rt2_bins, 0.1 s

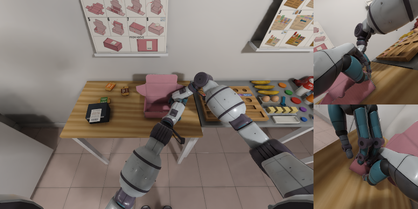R 648 -135 32, 0 4 -100, -1 100 4, 4, tips 21 48 151, 30 72 153, 6 72 153. L 574 -140 94, 57 -28 -77, -69 33 -64, 30, tips 22 -33 154, 29 -83 155, 6 -84 154. Base. Head 0 52. Camera 131 1 719, 62 0 -79, 0 -100 0

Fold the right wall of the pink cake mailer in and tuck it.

0 128 128 128 128 128 128 255 128 126 129 128 130 129 128 128 128 128 130 126 128 128 128 191 128 128 128 128 128 128 128 128 128 128 128 128 128 128
